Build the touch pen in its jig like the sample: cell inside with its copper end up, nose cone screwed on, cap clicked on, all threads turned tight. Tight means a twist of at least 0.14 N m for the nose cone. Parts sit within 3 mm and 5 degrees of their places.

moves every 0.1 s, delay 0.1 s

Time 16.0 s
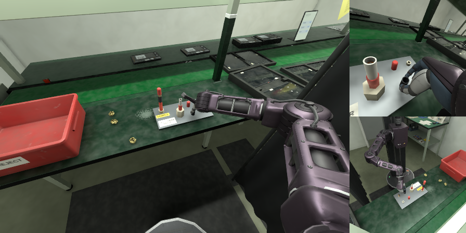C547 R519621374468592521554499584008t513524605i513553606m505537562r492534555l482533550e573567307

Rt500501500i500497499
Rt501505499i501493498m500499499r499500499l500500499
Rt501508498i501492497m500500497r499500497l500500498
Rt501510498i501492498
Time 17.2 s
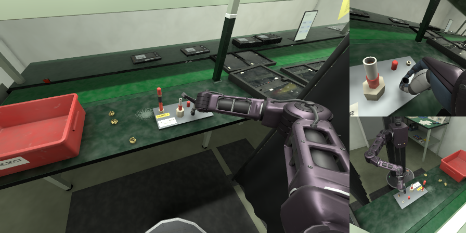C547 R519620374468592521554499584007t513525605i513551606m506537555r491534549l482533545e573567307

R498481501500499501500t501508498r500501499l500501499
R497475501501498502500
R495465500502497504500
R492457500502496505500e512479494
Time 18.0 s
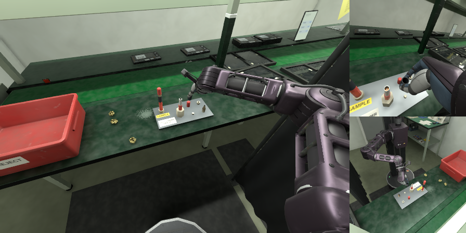C547 R511592373456587523546500589007t513525605i513551605m506537555r492535548l482534544e575556307

R476496498502497503500
R481505499501498502500
R489510500
R495509501500499501500
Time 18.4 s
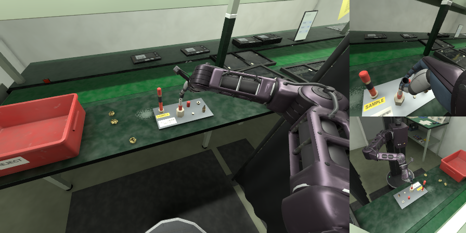C547 R504592372453585523543500590007t513525605i513551605m506537555r492535548l482534544e572557309

R499507501
hold
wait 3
R499502501
R500504502
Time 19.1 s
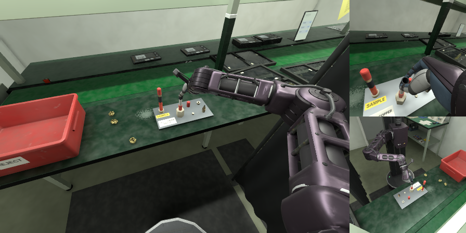C547 R504593372452585523543500590007t513525605i513551605m506537555r492535548l482534544e572558309

R500505502500500501500
hold
R498504501
R498504501499500499500
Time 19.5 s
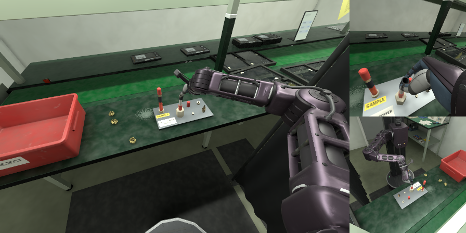C547 R504594372451584523543500590007t513525605i513551605m506537555r492535548l482534544e573559308

R498504501499500498500
R498503501498500496500t501509497i501493498
R497503502497500495500
R496503502497500494500
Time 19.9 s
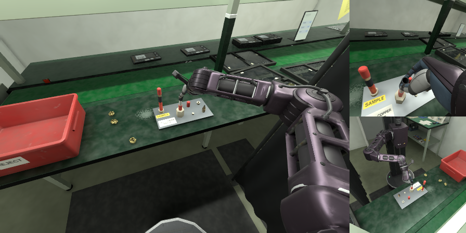C547 R504595372455587521543501590006t513525604i513551606m506537555r492535548l482534544e571558310

hold
hold
hold
R498504502498500497500
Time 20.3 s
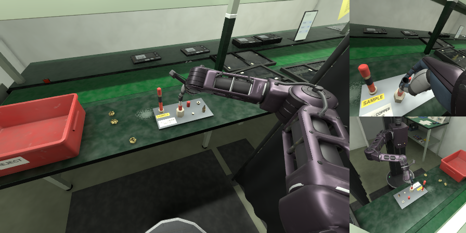C547 R503595372458589519543500590006t513525604i513552606m506537555r492535548l482534544e569557310

R497506503497500494500
R496508503498500495500
R498510502499500497500
R498512501e504500498
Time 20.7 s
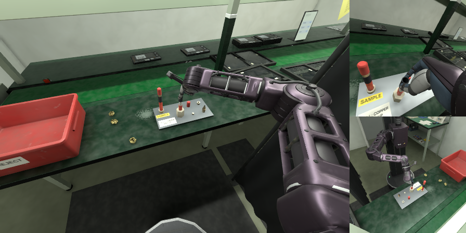C547 R503598373464592517543500590006t513525604i513552606m506537555r492535548l482534544e567557312

R498513501e506500497
R498512501
R499510501
R499506501
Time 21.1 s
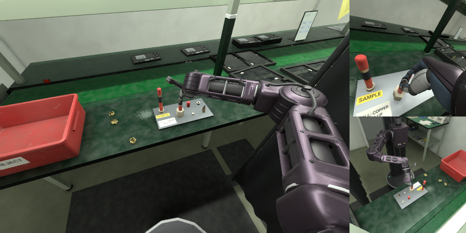C547 R503602373464592517543500590006t513525604i513552606m506537555r492535548l482534544e566559312

R499504501
hold
R499502501
hold
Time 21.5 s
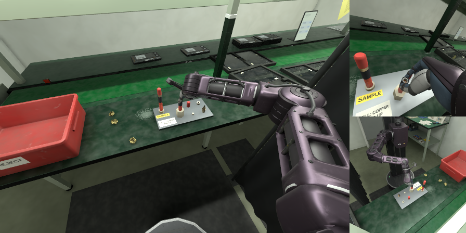C547 R503603373464592517543500590006t513525604i513552606m506537555r492535548l482534544e566559312

hold
Rt500507498
Rt500503499i500497499
Rt500499500i500501500
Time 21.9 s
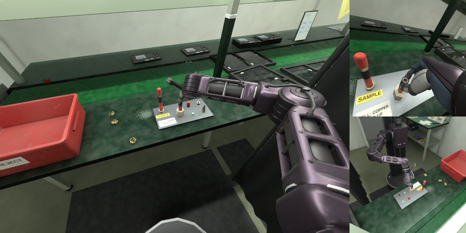C547 R503603373464592517543500590007t513525604i513552606m506537555r492535548l482534544e566559312

Rt500498500i500503500
Rt500496500i500504500
Rt500496500i499504500
Rt500498500i500504500m500500502r500500502l500500501
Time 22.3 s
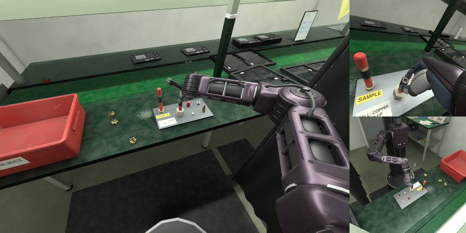C547 R503603373464592517543500590012t513521604i513556606m506537555r492535548l482534544e566559312

Rm500501503r500499504
Rm500500504l500499504
Rm500500505r500500503
Rm500499503r500500503
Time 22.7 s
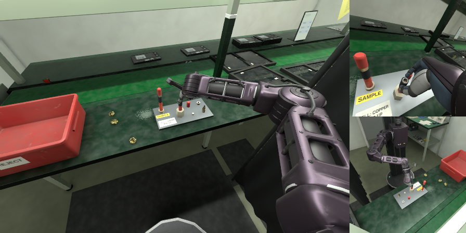C547 R503603373464592517543500590014t513521604i513558606m506537559r492534552l482533547e566559312

Rm500499503r500500502
Rm500500502r500500502l500500501
Rr500500501l500500501
R499499501t500497500i500503499
R499490501l501500501
R504484502500496498500i500502500
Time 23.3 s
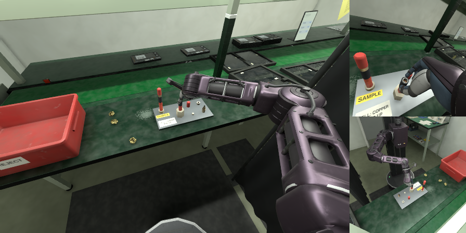C547 R503601373464592517543500590017t513519604i513560605m506537562r492534555l482533549e566558312

R516486505501484494500
R528493509501472490500
R536499511502465488500
R537504511502462487500
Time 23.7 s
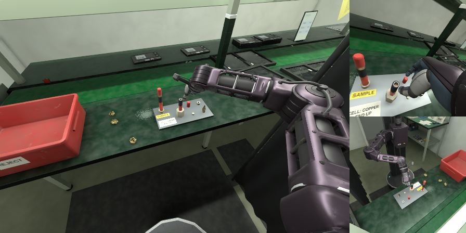C547 R511597375470595509517496598018t513518604i513561605m506537562r492534555l482533549e575555307

R536509509502461486500
R532514509502462487500
R526520507503464488500
R520525506503467488500
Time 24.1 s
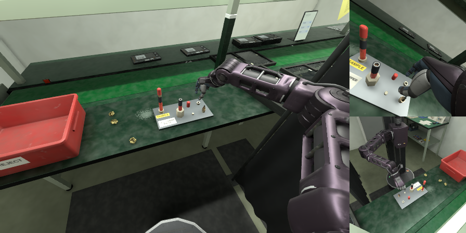C547 R526601378485599499464495593018t513518604i513561605m506537562r492534555l482533549e580557304

R514528504502471489500
R510529503501476491500e496510502
R506527502501484494500
R503523501501491497500
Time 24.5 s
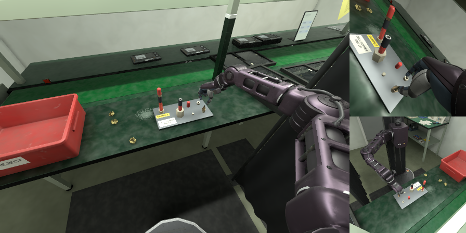C547 R532612379498600499432499573018t513518604i513561605m506537562r492534555l482533549e577562306

R501517501
R500511501500499499500
R499506501
hold
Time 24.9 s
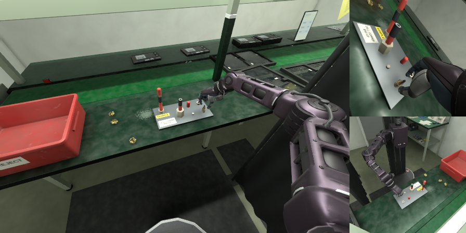C547 R533617379500600500428500570018t513518604i513561605m506537562r492534555l482533549e576564306

hold
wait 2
R499506501
R499510501500499500500
R498512501
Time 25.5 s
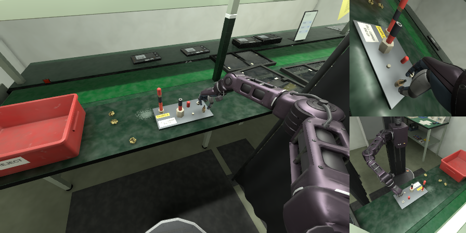C547 R533619379500600500428501570018t513518604i513561605m506537562r492534555l482533549e575565306

R498511501
R499510500
R500508500
hold
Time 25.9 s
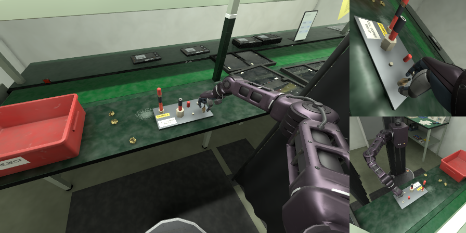C547 R533623379500600500428500569018t513518604i513561605m506537562r492534555l482533549e575567306

hold
hold
Rt500505500i500495500
hold
Rt500505500i500494500
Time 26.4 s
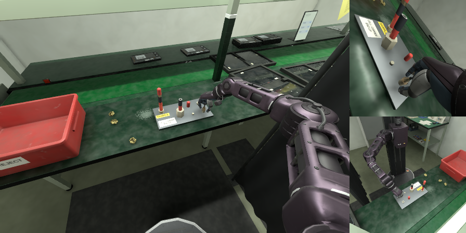C547 R533623379500600500428500569015t513520604i513559606m506537562r492534555l482533549e575567306

Rt500504500i500494500
Rt500504500i500494500
Ri500494500
Rt500501500i500499499
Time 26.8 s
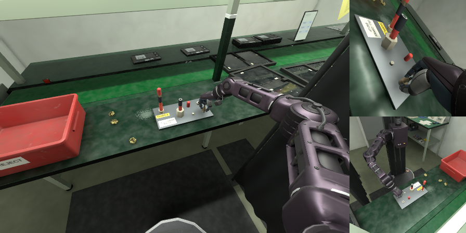C547 R533623379500600500428500569007t513525605i513553606m506537562r492534555l482533549e575567306

Rt500503499i501494498
R499502501t500508498i501490497m500500498r500500498l500500499
Rt501512496i502487496m500500497l500500498
Rr500500497
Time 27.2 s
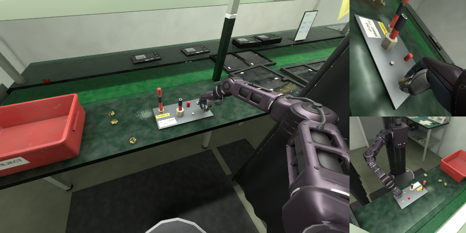C547 R533623379500600500428500569006t513525604i513551605m506537561r492534554l482533549e575567306

Rt501512497i502488496m500500497l501500498
Rr500500498l501500498
Rm500500497r500500498
Rr500500498l500500498
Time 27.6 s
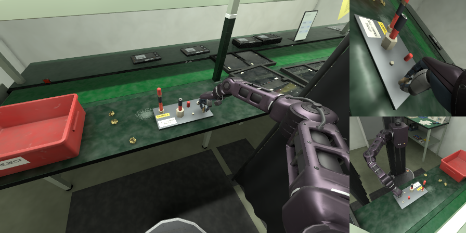C547 R533623379500600500428500569006t513526604i513551605m506537558r492534552l483533546e575567306

R499500501
R499495501m500500498r500500498l500500498
R498489501
R497482500500495500500
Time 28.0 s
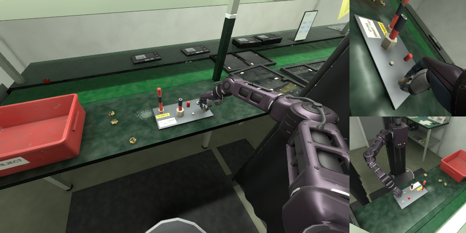C547 R533621379500600500428500569006t513526604i513551605m506537556r492534549l482533544e575566306

R494476500500489500500m500500498r500501498l500501499
R489466499500480500500
R482459498500472500500
R472459496500469500500
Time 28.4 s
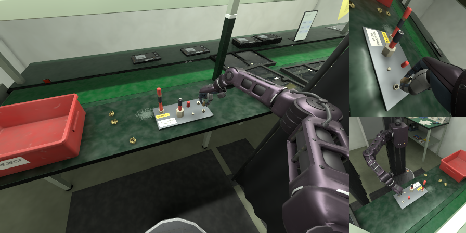C547 R530609379500600500415500553006t513526604i513551605m506537553r492535548l482534543e572562309

R463464494499469500500e473481514
R458472493499472500500
R458482493500477500500m500501499r499501499l500501500
R461492494500482500500
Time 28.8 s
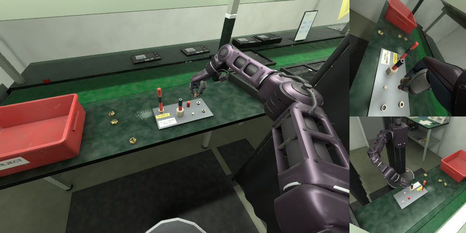C547 R514595375500600500401500511006t513526604i513551605m506537553r492535547l482535543e558556315

R467499495500487500500
R474505497499491500500
R481509498499494500500
R490511500
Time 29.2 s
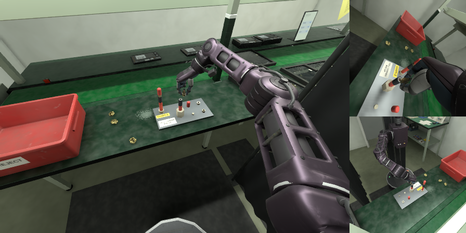C547 R504595373500600500400500497006t513526604i513551605m506538552r491536547l482535543e549557317

R496509501
R499506502
Re510487498
Re510486498
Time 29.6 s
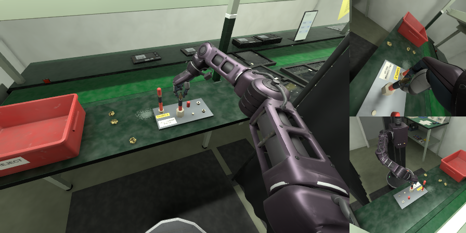C547 R502597373500600500400500495006t513526604i513551605m506538552r491536547l482535543e549558317

Re510486498
Re510486498
Re510486498
Re510486498
Re510486498
Re510486498
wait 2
R498503501501500499500
R498504501502500498500
R498504502e509495498
R499504502e507494500
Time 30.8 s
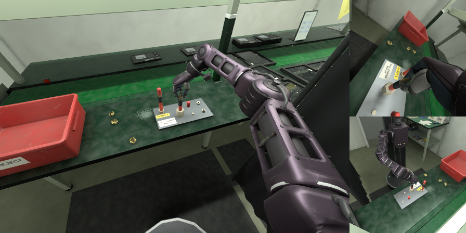C547 R502598373501600501400501495006t513526604i513551605m506538552r491536547l482535543e550558317

R499503502
R499504502
R499504502
R499505501
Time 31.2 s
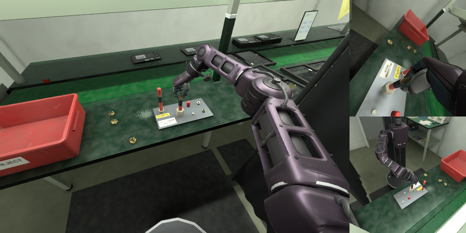C547 R502599373501600501400501495006t513526604i513551605m506538552r491536547l482535543e550557317

hold
hold
hold
R499502502499512500500
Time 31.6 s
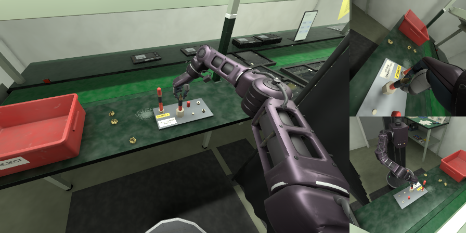C547 R502599373501600501400501495006t513526604i513551605m506538552r491536547l482535543e550557317

R499502502499526501500
R500502502500539501500
R500502501500547501500
R499502501500550501500e530476487
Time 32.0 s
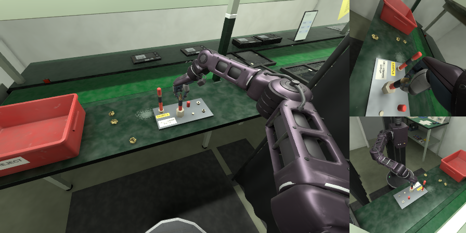C547 R502599373501600501410501543006t513526604i513551605m506538552r491536547l482535543e562555314

R498503501500549501500
R498503500500549501500e509485495
R498503501500553501500
R498503502500558501500
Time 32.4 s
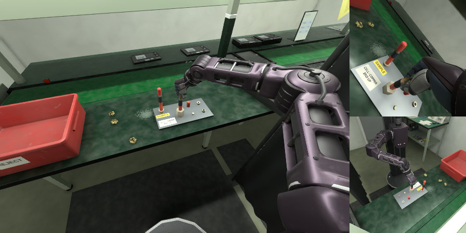C547 R502600373500600500459500591006t512526604i513551605m506538552r491536547l482535543e564549313

R498503502500561500500t503512496r500501500e472483508
R498503501500563500500e455468509
R498503501500564499500e441460506
R499502501500562499500e437466501
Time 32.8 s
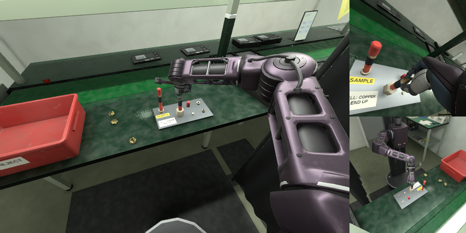C547 R502600373500600500542500591006t512526604i513551605m506538552r491536547l482535543e546539316

R499502502500553499500e443479498
R498502502500538500500t503509497i502490497e457487496
R498502501499513500500t501504499i501496499
R498502501499486500500t500499500i500501500e511483496
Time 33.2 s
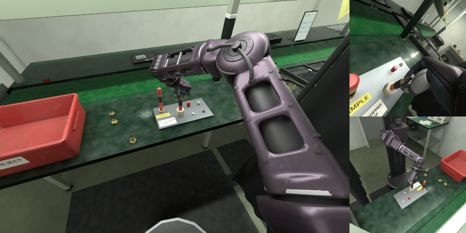C547 R503599373500600501582499558007t512526604i513551606m506538552r491536547l482535543e527533315

R498502501499461499500t500497500i499503500
R498502501499446499500t499496500i499504500e561495496
R498501500499440500500t500497500e575512496
R499500502500439501500t500499500i500503500m500500501r500500501l500500501
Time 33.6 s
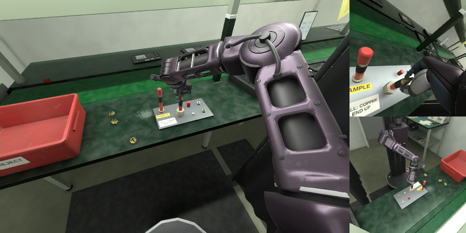C547 R502600373501600500518500598013t512522604i512556606m506538552r491536547l482535543e545532315

R499499502500442500500m500499504r500500503l500500502
R498500501500447500500m500498506r500498505l501498504
R499501501500452500500m499498506r501497504l501497504
R500501502500455501500m499500503r500498504l501498504
